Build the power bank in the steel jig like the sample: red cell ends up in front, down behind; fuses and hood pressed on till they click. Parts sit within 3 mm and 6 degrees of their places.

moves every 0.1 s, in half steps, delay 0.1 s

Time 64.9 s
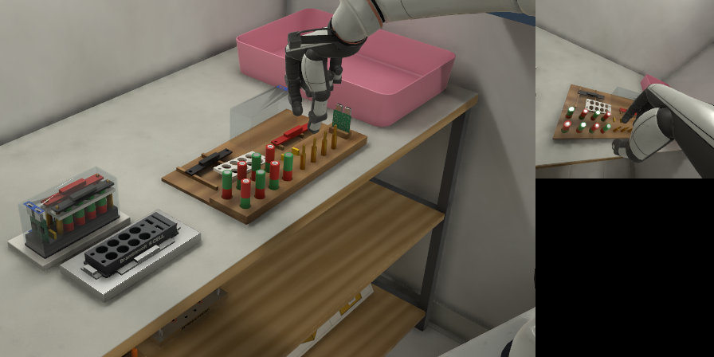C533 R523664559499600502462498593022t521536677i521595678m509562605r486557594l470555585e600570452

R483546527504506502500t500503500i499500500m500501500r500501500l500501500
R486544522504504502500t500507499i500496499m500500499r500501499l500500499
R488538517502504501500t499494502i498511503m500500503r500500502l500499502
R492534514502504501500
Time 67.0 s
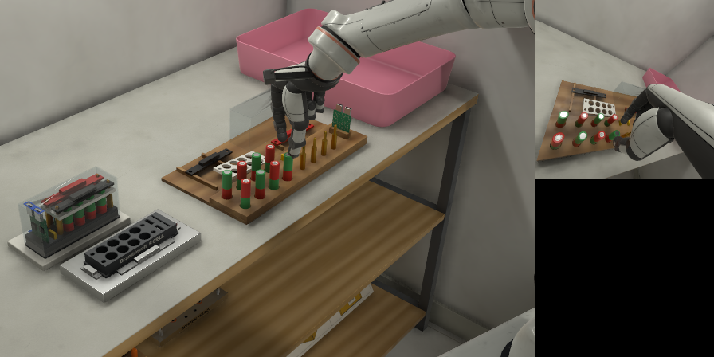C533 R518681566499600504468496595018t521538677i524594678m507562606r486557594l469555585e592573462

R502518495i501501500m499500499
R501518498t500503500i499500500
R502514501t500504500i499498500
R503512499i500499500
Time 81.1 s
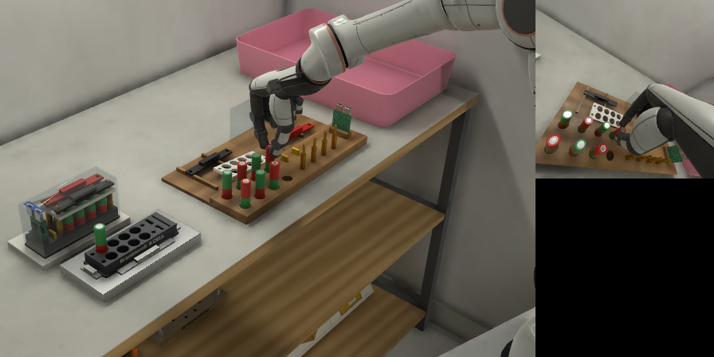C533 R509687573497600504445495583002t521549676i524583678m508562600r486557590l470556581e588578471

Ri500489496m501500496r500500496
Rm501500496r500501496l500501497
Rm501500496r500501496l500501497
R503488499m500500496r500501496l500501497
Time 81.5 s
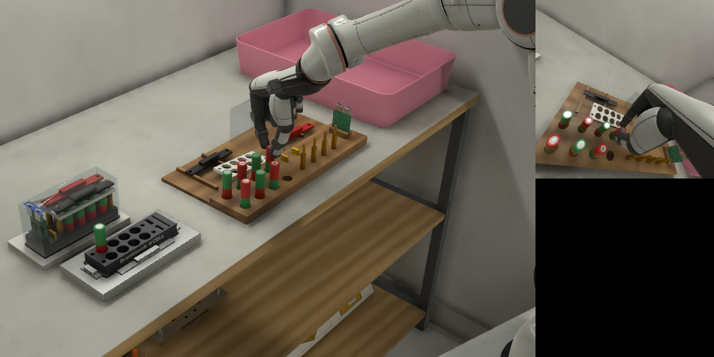C533 R509687573497600504445495583003t521549676i522583678m509563595r486557584l470557576e588578471

R503476499i502489497m500500496r499501496l500501497
R501454498m500500496
R501438498m500501497r499502498l500501498
R492422490500494500500
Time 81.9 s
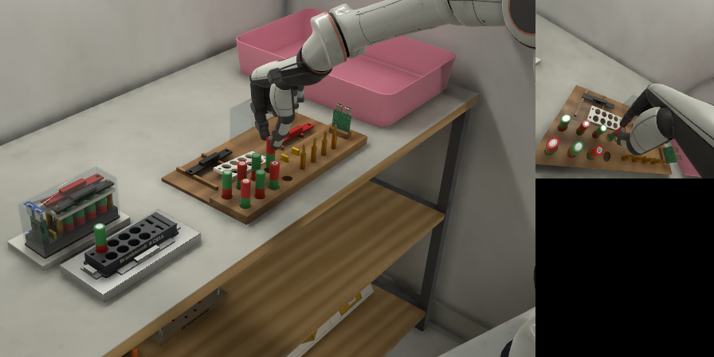C533 R509678573497600504445495583003t521549676i523583678m510563590r486559580l469559573e590576468

R480416476500486500500
R466424458498476499500m500500499r500502499
R457438445498468499500
R449454437500464500500
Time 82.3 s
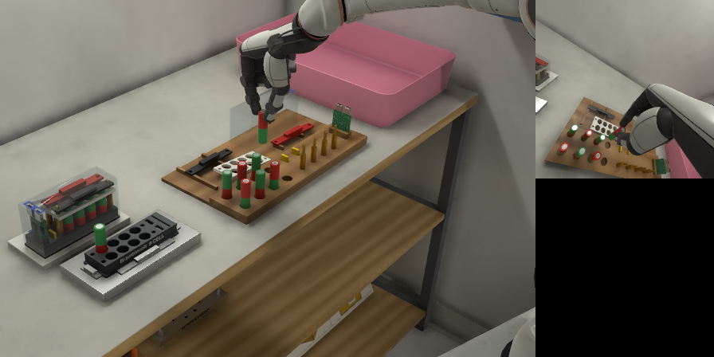C533 R502662565497600504432495573003t521549676i523583678m510564589r486561579l469559572e592574463

R448462435500462500500
R448470435497462501500
R448476435497464503500
R448480435497464501500
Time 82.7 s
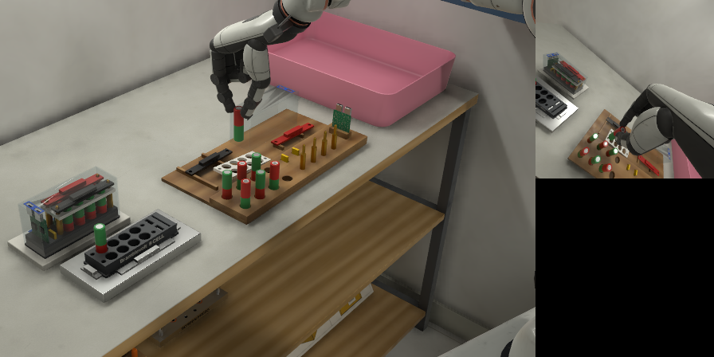C533 R491656551496600503414495551003t521549676i523583678m510564589r486561579l469559572e591573461

R449482437497464501500
R449486437497462501500
R449490437499462502500
R450494436497464503500t500512496
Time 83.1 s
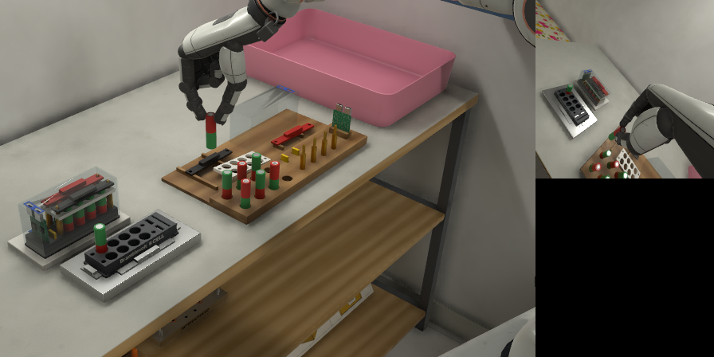C533 R479653537496600503404496526003t521549676i523583678m510564589r486561579l469559572e588574461

R450494436497464503500
R449496437497464501500
R449500437497464501500
R448504437497462501500
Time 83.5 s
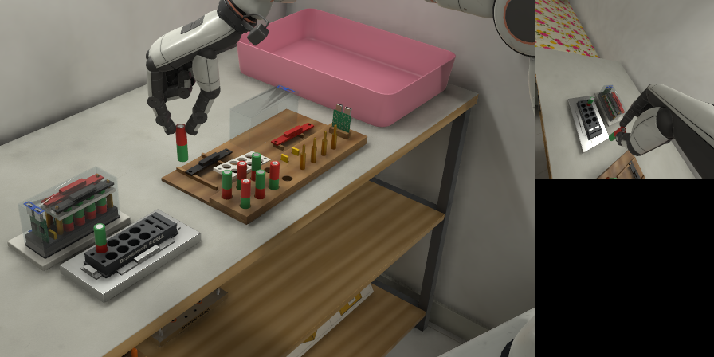C533 R468652524496600501400496499003t519550676i523583678m510564589r486561579l469559572e582577463

R448504435497462501500
R450508436497464501500
R450514436497464501500
R451522438499464502500
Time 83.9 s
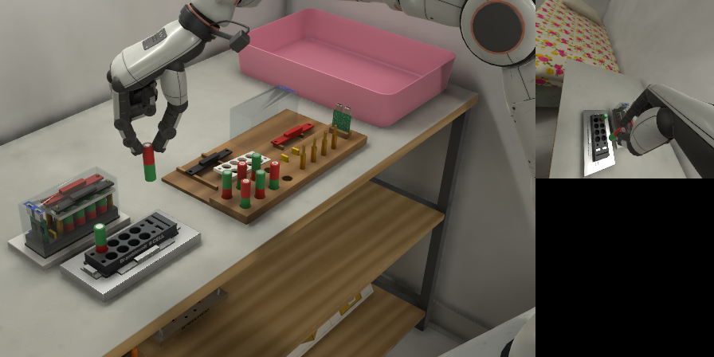C533 R456654510496600499404496471003t519550676i523583678m510564589r486561579l469559572e573582466

R449528437499464502500
R455542444497468501500
R461558451497472501500
R478568470497482501500
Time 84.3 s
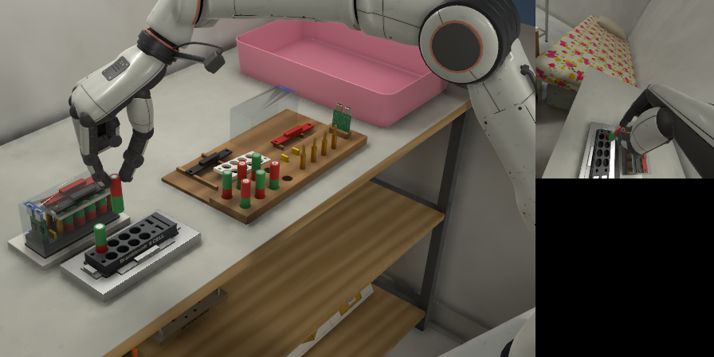C533 R446663498497600498414497449003t519550676i523583678m510564589r486561579l469559572e562589468

R492568488
R503552499
R504534500
R504514500t503511497
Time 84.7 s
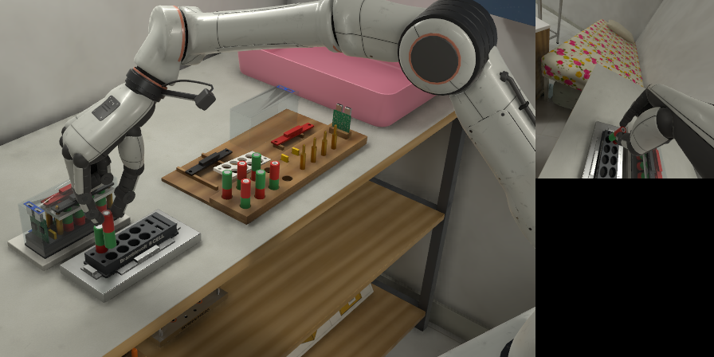C533 R444675496497600497416496446003t519550676i523583678m510564589r486561579l469559572e559592469

hold
hold
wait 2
R502498501
R502504501498500504500
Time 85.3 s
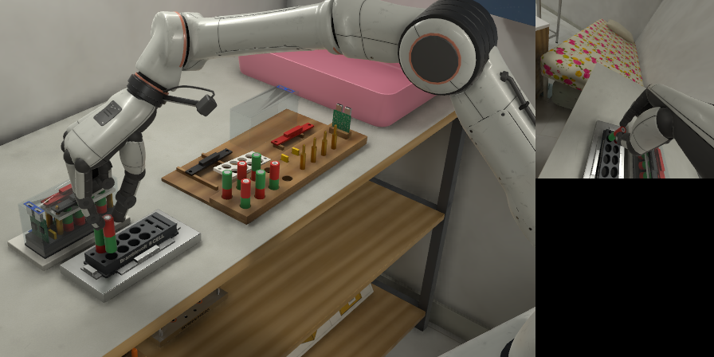C533 R444676496497600497416496446003t520549676i523583678m510564589r486561579l469559572e559592469

R504508502496500505500
R504508502
R502508501
R503508499
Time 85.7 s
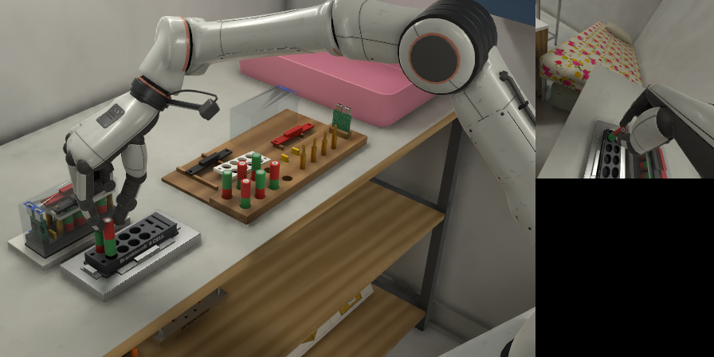C533 R444678496495600495416493446003t520549676i523583678m510564589r486561579l469559572e559592470

R503506499
R503504499
R503506499
R503506499
